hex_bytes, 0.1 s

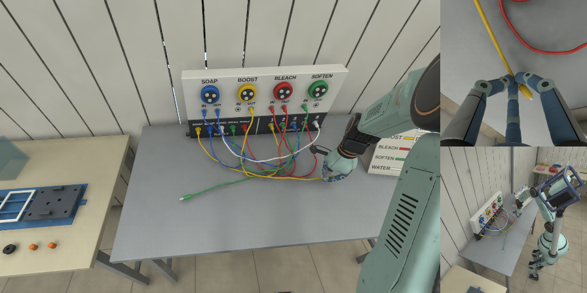R 395 624 393, 1 100 0, 84 -1 55, 1, tips 0 -7 147, 11 5 148, -5 2 147. Base. Head -6 49. Camera 676, 0 75 66, 100 0 0

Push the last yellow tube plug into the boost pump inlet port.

8387DF7287F47F97AAE29800800800800800800800800800800800800800800
